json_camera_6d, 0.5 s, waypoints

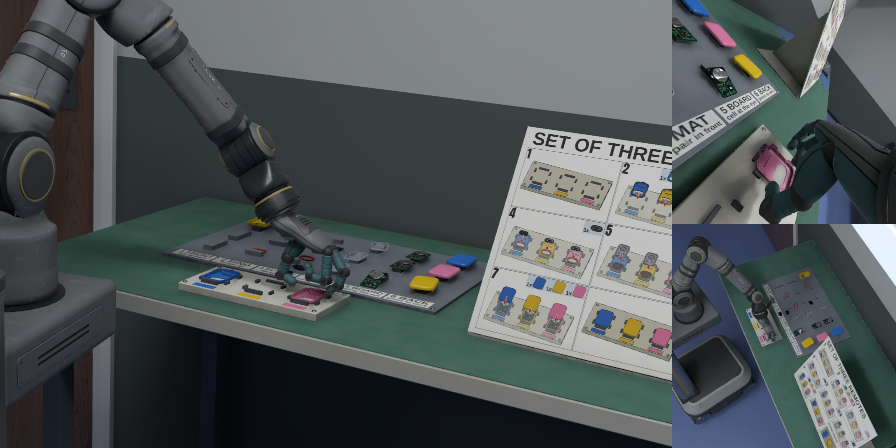R -35 94 1570, -6 97 25, 89 16 -43, 32, tips 13 9 91, 13 70 92, 5 37 62. Base. Camera 503, 6 -97 -25
{"arm": {"position": [-0.035, 0.094, 1.570], "rotation": [0.453, -0.196, 0.870, 0.890, 0.164, -0.426], "gripper": 0.032, "thumb": [0.013, 0.009, 0.091], "index": [0.013, 0.070, 0.092], "middle": [0.005, 0.037, 0.062]}, "base": [0.000, 0.000, 0.000]}

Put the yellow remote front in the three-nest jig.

{"arm": {"position": [-0.034, 0.074, 1.564], "rotation": [0.452, -0.196, 0.870, 0.890, 0.164, -0.426], "gripper": 0.032, "thumb": [0.013, 0.009, 0.091], "index": [0.012, 0.070, 0.092], "middle": [0.005, 0.037, 0.062]}, "base": [0.000, 0.000, 0.000]}
